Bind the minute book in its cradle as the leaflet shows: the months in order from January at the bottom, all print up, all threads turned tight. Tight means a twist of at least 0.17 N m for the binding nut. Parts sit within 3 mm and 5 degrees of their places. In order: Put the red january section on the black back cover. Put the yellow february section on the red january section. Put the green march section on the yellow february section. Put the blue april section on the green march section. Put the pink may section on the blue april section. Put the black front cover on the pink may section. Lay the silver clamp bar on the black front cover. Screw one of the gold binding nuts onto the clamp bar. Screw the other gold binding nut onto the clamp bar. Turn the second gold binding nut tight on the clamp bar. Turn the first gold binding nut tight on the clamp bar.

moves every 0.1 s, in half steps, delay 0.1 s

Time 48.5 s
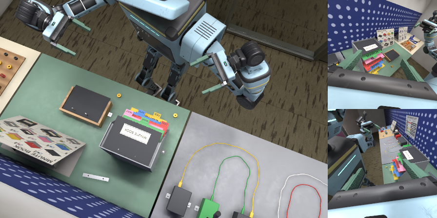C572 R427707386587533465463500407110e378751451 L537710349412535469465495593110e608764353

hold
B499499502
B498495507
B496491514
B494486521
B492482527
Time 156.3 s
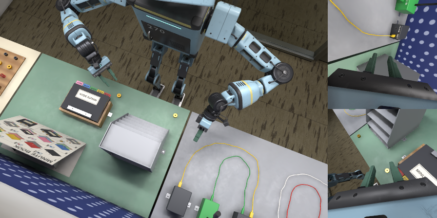C572 R442794384548572450424505435040e381763479 L549793307465568436465427442030e637748374

R493600514496532502500
R489594512498530506500
R489572509500524507500
R492546504501516506500
R494522501
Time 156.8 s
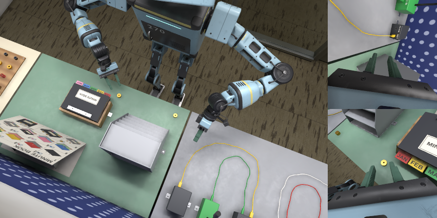C572 R440818388531570436410501457040e387772490 L549793307465568436465427442030e637748374

hold
hold
hold
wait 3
R504508491
R509516484500502500500
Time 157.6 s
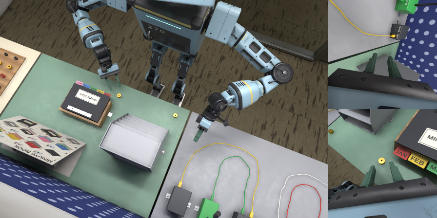C572 R440821388528571435408500460040e388774491 L549793307465568436465427442030e637748374

R512524476
R513526475
R512526476
R509522480
R507518483e507512483
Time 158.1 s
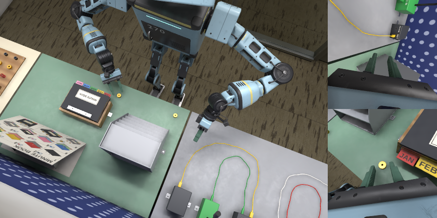C572 R443827382528571435408500461040e392782486 L549793307465568436465427442030e637748374

R506516487
R506510492
hold
hold
R500498500500500500460
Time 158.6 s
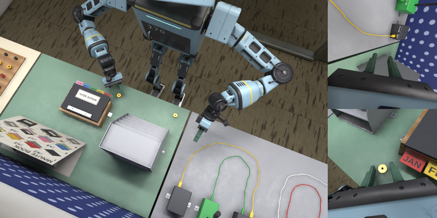C572 R444831379528571435408500461040e394784483 L549793307465568436465427442030e637748374

hold
R498500499
hold
hold
hold
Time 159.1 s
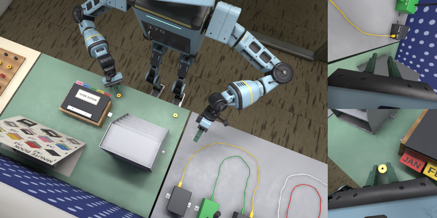C572 R444830379528571435408500461024e394784483 L549793307465568436465427442030e637748374

R499486502
R499468502
R500450500
R503442499499500497500
R508442496497502493500
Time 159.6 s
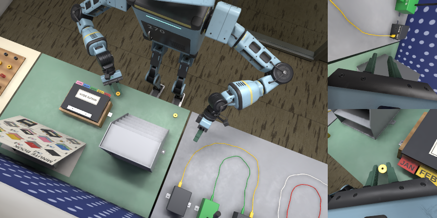C572 R444822379528571435408500461023e392782482 L549793307465568436465427442030e637748374

R511444491495504487500
R513432485497504476500
R509418477501504471500e483478479
R485434465506510480500e486480464
R459462454513518492500e491488453
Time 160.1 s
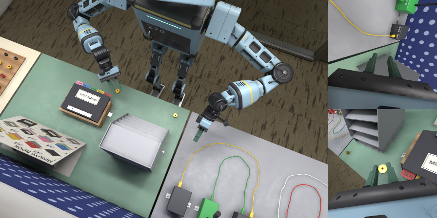C572 R446804375537564433408516465023e389778480 L549793307465568436465427442030e637748374

R433486449514524505500e496494453
R413500447511528515500
R402508449506532516500
R396514450500534517500
R399514452497532518500
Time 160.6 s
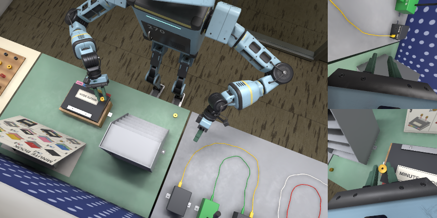C572 R424802361515573433401511490023e388777468 L549793307465568436465427442030e637748374

R406512457496530517500
R430508468495524511500
R456506482495516507500
R479502492498508503500
hold
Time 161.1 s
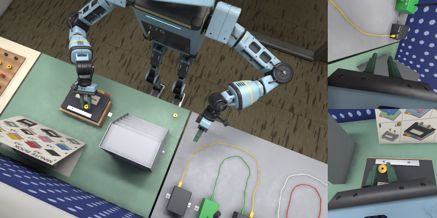C572 R406805352492571430401501512023e390778464 L549793307465568436465427442030e637748374

R498500499
hold
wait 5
R499502487
R497504473
R497504466
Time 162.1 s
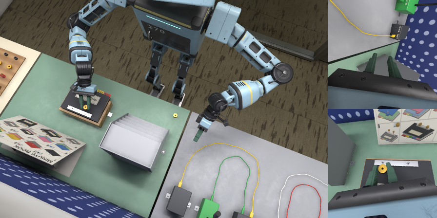C572 R405805351492571430401500512023e391779463 L549793307465568436465427442030e637748374

R497502469
R498504482
R499506494
R500506500
R500508500
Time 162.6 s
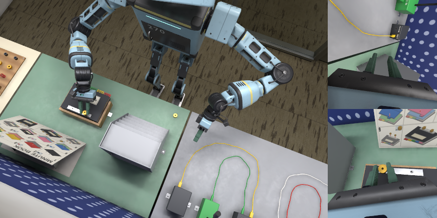C572 R404807344492571430401500512023e393780457 L549793307465568436465427442030e637748374

R500510500
R500510500
R502510501
R500506500
R500502500
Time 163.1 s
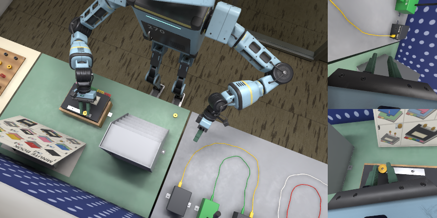C572 R404809344492571430401500512023e393780457 L549793307465568436465427442030e637748374

hold
hold
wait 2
R500500500500500500510
R500500500500500500508
hold
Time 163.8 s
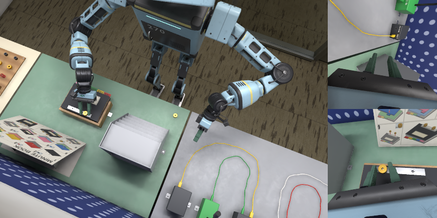C572 R404809344492571430401500512033e394781457 L549793307465568436465427442030e637748374

hold
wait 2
R501486503
R503474507500500500508
R504470508
R512472508501498498500
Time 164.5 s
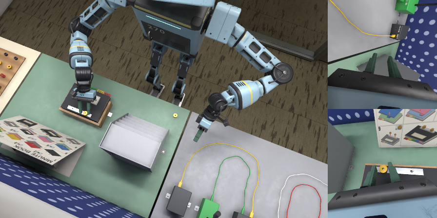C572 R405806345492571430401500512039e392779458 L549793307465568436465427442030e637748374

R535468505505492496500
R563466504506488495500
R584464505507482493500
R598460507507476493500
R606460508506474495500e509490462
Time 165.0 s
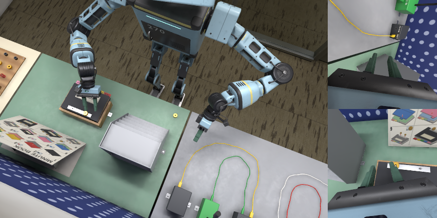C572 R417797347501574432400504503039e393778454 L549793307465568436465427442030e637748374

R609468508505474496500e514492456
R610478503505476503500
R610490503504476508500
R608500502503476509500
R610514503501476513500
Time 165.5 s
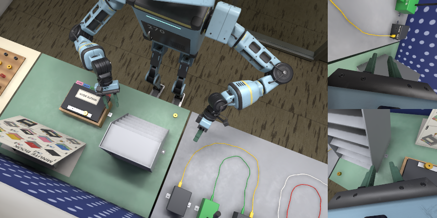C572 R446790349516577438402504480039e398777441 L549793307465568436465427442030e637748374

R608526502500476514500
R605534502498474513500
R603540503498472510500
R601546505498472506500
R600550506497470501500
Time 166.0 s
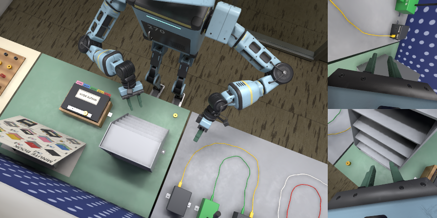C572 R478799350522579443411492454039e413782428 L549793307465568436465427442030e637748374

R598554510495468497500
R597556514496466492500
R596558516498466489500
R593556516497468486500
R586550516499470484500
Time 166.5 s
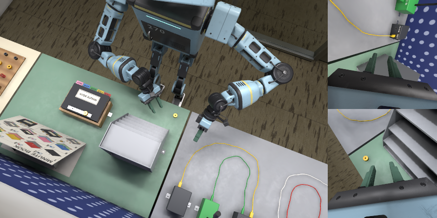C572 R503812353541576449427494432039e422788427 L549793307465568436465427442030e637748374

R564538513500478486500
R540524508500486490500
R518512505501492496500
R506504502
hold
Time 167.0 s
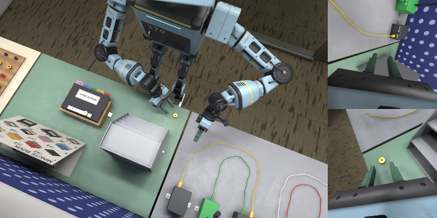C572 R518821356556571458440500420039e428792427 L549793307465568436465427442030e637748374

hold
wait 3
R506508495
R514518487
R520524485
R524526483
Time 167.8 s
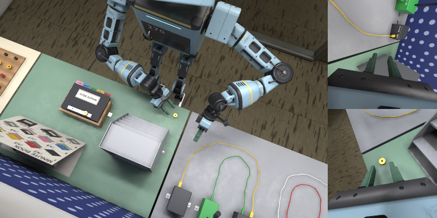C572 R519823354556571458440500420039e430792427 L549793307465568436465427442030e637748374

R521526483
R519522486
R515518489
R513516492
R506510495
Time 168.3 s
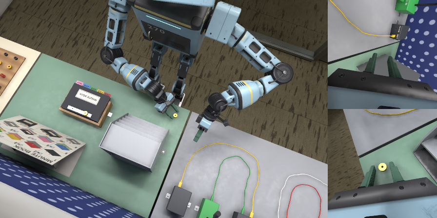C572 R525830350556571458440500420039e437793425 L549793307465568436465427442030e637748374

hold
hold
R500500500500500500460
R500500500
hold
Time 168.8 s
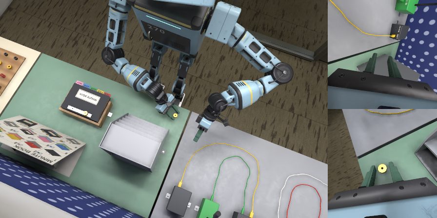C572 R526831350556571458440500420030e438793424 L549793307465568436465427442030e637748374

hold
hold
hold
R500484500
R500466500
R500450500
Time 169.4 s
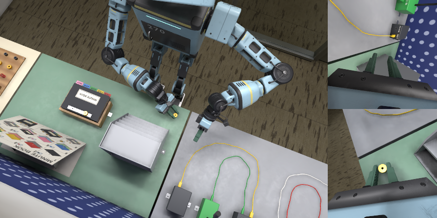C572 R526828350556571458440500420023e437793424 L549793307465568436465427442030e637748374

R497446501
R484458501503504499500
R469476503508510498500
R442478503516516499500
R418472506523524499500
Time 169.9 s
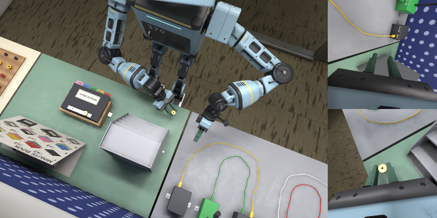C572 R521818350555572458436504423023e434790422 L549793307465568436465427442030e637748374

R401468509524528500500
R396466510524528500500
R392468508522528503500e442470511
R389468509521528508500
R388470507518530510500
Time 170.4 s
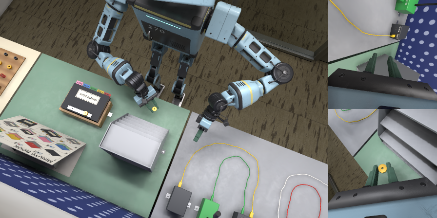C572 R493809352543582462418517445023e420785426 L549793307465568436465427442030e637748374

R388474507515530513500
R387478509510530517500
R387480509506530519500
R388484507504532519500
R389484506500534522500
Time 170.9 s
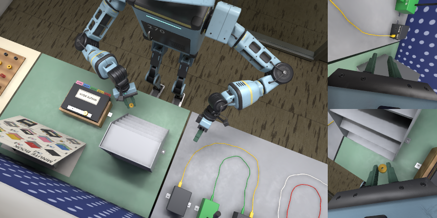C572 R463802354520590461405509472023e406777431 L549793307465568436465427442030e637748374

R393490506495532521500
R396492506492532519500
R393496506490534515500
R392498505485532511500
R391502507480532508500
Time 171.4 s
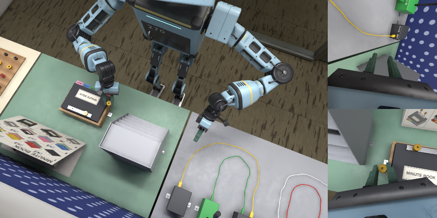C572 R433800356492588454400492503023e396773440 L549793307465568436465427442030e637748374

R389506506479530505500
R386510506477528501500
R386512506477524498500
R391514507476520496500
R398514507478516497500
